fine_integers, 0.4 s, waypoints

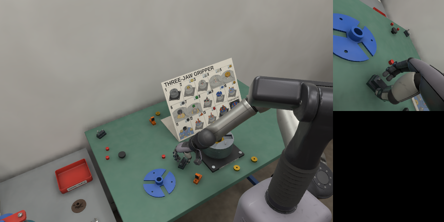R 475 0 886, 1 0 -100, 84 54 1, 27, tips 13 19 104, 20 59 105, 5 59 105, -8 34 56. Base. Camera -87 348 1721, 68 -35 -64, -49 -87 -5
47459,34,88565,15129,27490,59,2714,1281,1929,10425,2004,5910,10514,550,5896,10499,-831,3391,5577,0,0,0

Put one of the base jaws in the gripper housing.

47409,-61,87467,15120,27487,59,2700,1270,2006,10429,2002,5917,10512,547,5903,10495,-830,3399,5577,-11,3,-6
